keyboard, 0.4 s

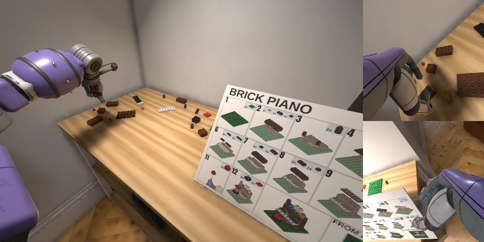R 475 127 42, -75 56 35, 64 48 60, 37, tips 15 21 124, 24 73 125, 6 72 125, -10 40 66. L -372 284 564, -1 100 0, 68 0 -73, 15, tips 17 -26 106, 17 -68 108, 6 -43 74, -10 -40 66. Base. Head 35 35. Camera 398, 0 57 82, 100 0 0

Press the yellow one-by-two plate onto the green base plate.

L> a2 f68 s2 e4
